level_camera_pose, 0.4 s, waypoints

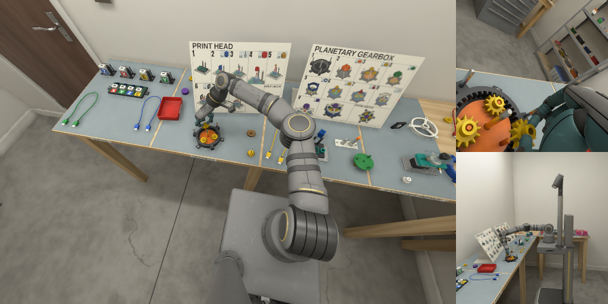R -103 626 464, -4 100 0, -90 -4 -43, 5, tips 15 26 91, 16 48 92, 6 37 55. Base. Camera 685, 0 89 46, 100 0 0
R474657366496600500410496457005t500500500i500500500m500500500 B500500500

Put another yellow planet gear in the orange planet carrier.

R474664366495600500409495459000t501503499i500497499
